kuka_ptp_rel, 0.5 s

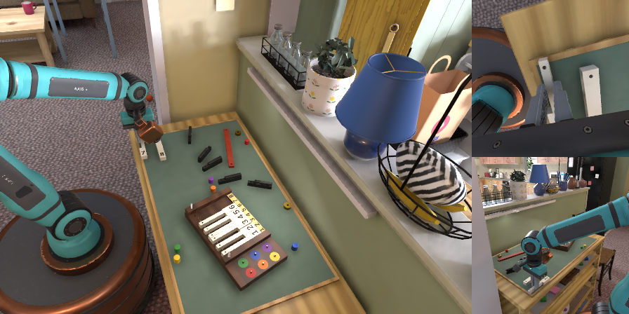R joints -65 -21 136 0 64 118, 207 314 35, 0 0 -100, 79 61 0, 11. Camera 805 -502 863, -19 70 -68, 95 31 5

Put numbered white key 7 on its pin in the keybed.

PTP_REL {A1 0.23, A2 -0.82, A3 -1.79, A4 0.10, A5 2.57, A6 -0.28}
GRIP(7.7)
